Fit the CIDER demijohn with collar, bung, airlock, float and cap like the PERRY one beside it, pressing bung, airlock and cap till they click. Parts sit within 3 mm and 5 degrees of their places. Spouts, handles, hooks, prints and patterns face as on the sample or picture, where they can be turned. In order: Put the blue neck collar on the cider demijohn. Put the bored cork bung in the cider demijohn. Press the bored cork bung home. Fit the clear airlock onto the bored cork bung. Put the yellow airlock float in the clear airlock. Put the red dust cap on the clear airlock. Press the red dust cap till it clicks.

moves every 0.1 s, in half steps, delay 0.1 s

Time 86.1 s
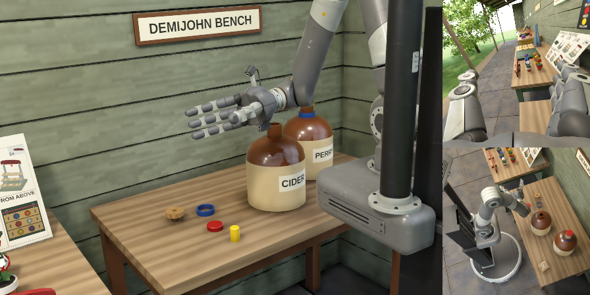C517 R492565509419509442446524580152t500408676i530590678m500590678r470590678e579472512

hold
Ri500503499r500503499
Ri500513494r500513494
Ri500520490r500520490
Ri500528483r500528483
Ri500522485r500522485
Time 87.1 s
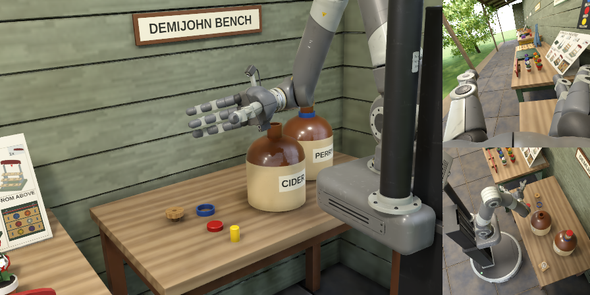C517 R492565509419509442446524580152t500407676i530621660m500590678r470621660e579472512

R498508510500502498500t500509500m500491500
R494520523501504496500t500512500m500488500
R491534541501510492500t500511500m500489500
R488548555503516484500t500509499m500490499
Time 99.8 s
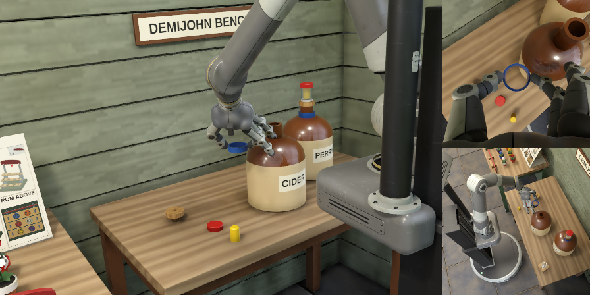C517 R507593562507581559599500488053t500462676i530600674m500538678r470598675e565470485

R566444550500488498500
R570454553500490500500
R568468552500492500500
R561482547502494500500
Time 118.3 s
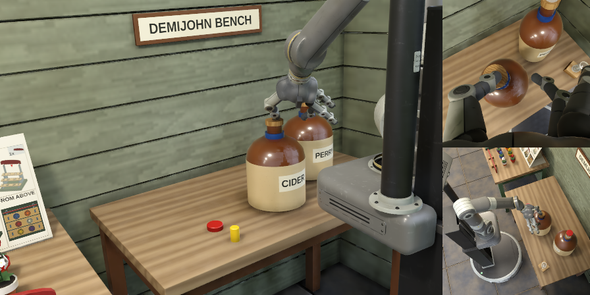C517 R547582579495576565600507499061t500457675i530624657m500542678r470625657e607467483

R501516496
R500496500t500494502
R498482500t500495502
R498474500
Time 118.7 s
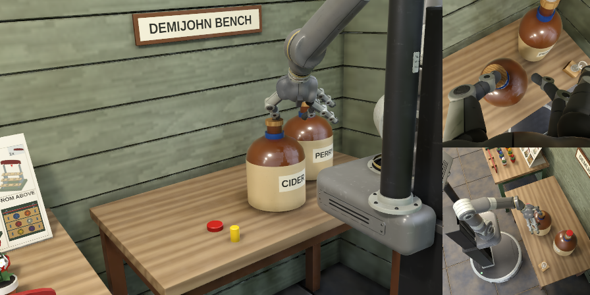C517 R548581579497577564600505499063t500456676i530624657m500542678r470625657e608467483

R500480502t500499500
Rt500502499
Rt500503499
hold
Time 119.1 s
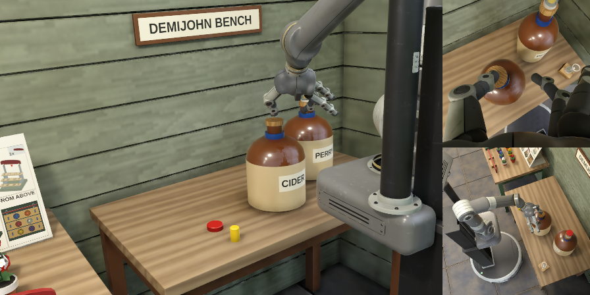C517 R547577579499577564600500501066t500453677i530624657m500542678r470625657e610467483

hold
hold
R508488501t500497500m500505500
R517474505500502500500
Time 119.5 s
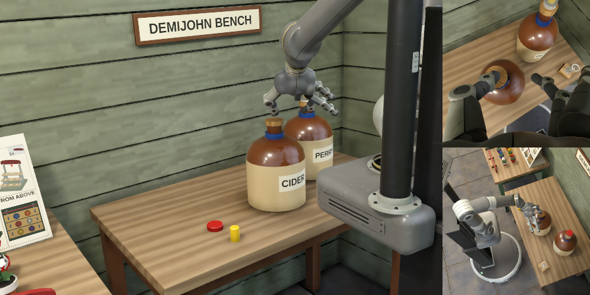C517 R547577579500577564600500501065t500454676i530624657m500542678r470625657e610467483

R536474512500506502500m500504500
R550480517500510500500t500498500e520504477
R565486522500514500500e502500468
R582494529500522500500e495500473
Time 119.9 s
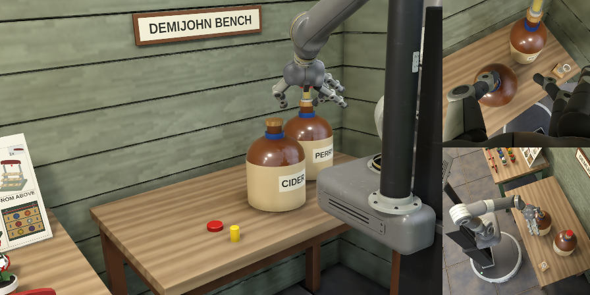C517 R557572582503577563600500495071t500452676i530624657m500546678r470625657e616469480

R596508533500530500500
R598524533498534500500
R592538532498536500500
R582552529500536500500
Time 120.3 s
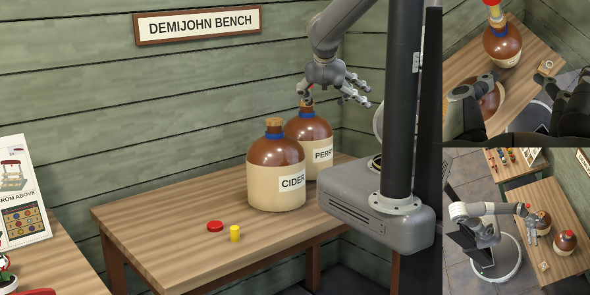C517 R578575589516578560596501473072t500451676i530624657m500547678r470625657e613468476

R576564528500536500500
R571572525498538500500
R567574524498538498500
R563576523500536498500
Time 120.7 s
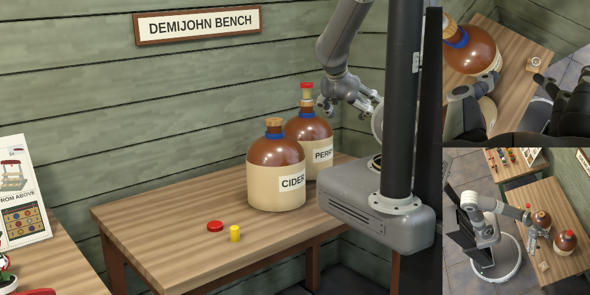C517 R595589594532579552585501447072t500451676i530624657m500547678r470625657e594466487

R563578523500534500500e408528596
R565582525500532500500e423538604
R567580526500530500500e429548605
R559576524498524500500e437554595
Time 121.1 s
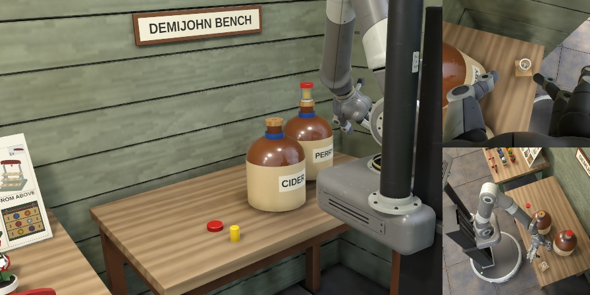C517 R610607600545579542568500427072t500451676i530624657m500547678r470625657e574472508

R548566518500516500500e449552581
R532550514500510500500e462542556
R517530507
R504514503
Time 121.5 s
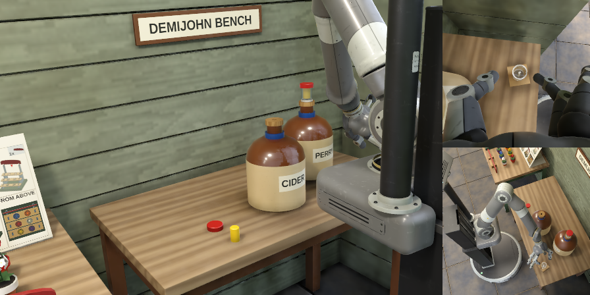C517 R619620603549579536559500420072t500451676i530624657m500547678r470625657e563483525

hold
hold
R505500497500492500500e470508495
R508504487498484502500e435526491
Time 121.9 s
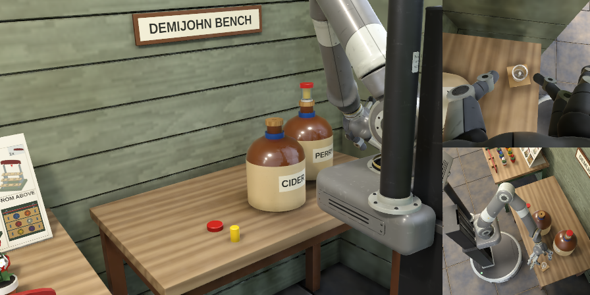C517 R619621604549579537560500420072t500451676i530624657m500547678r470625657e561485527

R507502485498480502500e401546487
R510498492502476500500e388566491
R512496492502472498500e401574497
R511496496502480498500e437554501
